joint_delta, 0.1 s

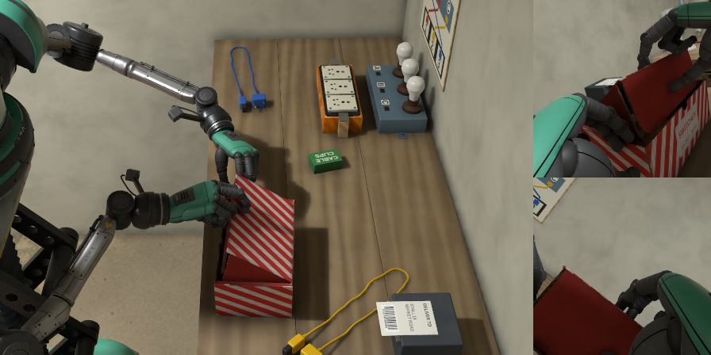R joints 22 30 -59 120 -39 -58 70, 481 10 149, 68 14 -72, 71 14 69, 41, tips 16 19 124, 24 75 125, 6 74 125, -10 41 65, -21 38 58. L joints 28 54 -44 94 128 -37 -54, 480 134 92, 0 -64 -77, -67 58 -47, 25, tips 15 -27 124, 24 -68 126, 6 -65 125, -10 -40 66, -21 -39 60. Torso joints 320. Base. Camera 520 -1039 1155, 2 75 -66, 100 -3 0

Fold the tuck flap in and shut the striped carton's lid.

R470509481473386533585503t498496500i499501500m500503500r500499501l500501501 L507494488492488501507499t500501500i497507498m500496501r500500500l500500500 B500500500
